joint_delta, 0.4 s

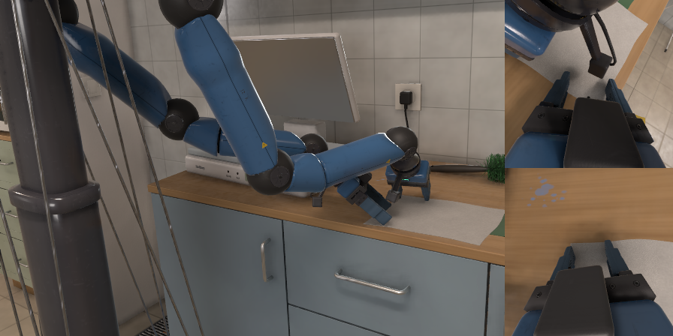R joints 30 15 83 28 -66 -44, 613 -409 20, 65 12 -75, 18 -98 0, 58. L joints -56 39 41 12 -35 -17, 461 -399 20, 30 -66 -68, -91 -41 0, 69. Torso joints 737. Camera -633 -892 485, 75 60 -28, 61 -79 -7

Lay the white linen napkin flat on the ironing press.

R499502493498500501498 L500505486500503499499
